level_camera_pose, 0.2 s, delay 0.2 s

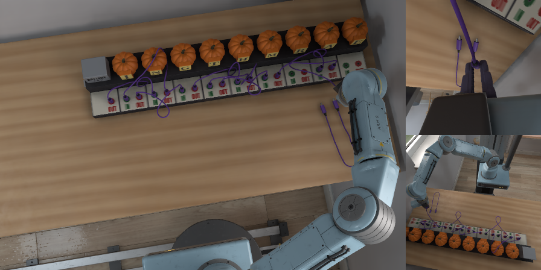R 411 1099 279, 8 99 9, 73 -12 67, 11. Base. Camera 1200, 0 99 15, 100 0 0
R603775320508599509573488567011 B500500500

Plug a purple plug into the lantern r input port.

R582775335480587546585492552000
